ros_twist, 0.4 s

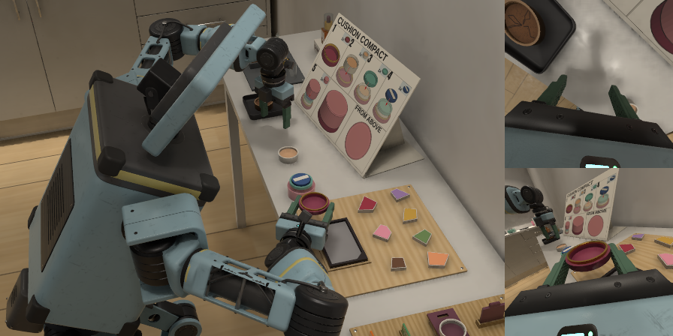R 456 -36 80, 57 82 0, 82 -57 -1, 70. L 472 391 50, 1 0 -100, 50 -86 0, 78. Base. Camera 74 -1259 1196, 15 77 -61, 97 -23 -5

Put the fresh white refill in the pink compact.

right_twist: {linear: {x: 0.000, y: 0.000, z: 0.000}, angular: {x: 0.00, y: 0.00, z: 0.00}}
right_gripper: {position: 0.061}
left_twist: {linear: {x: 0.003, y: -0.206, z: -0.003}, angular: {x: 0.00, y: 0.00, z: 0.00}}
left_gripper: {position: 0.078}
cmd_vel: {linear: {x: 0.000, y: 0.000}, angular: {z: 0.000}}
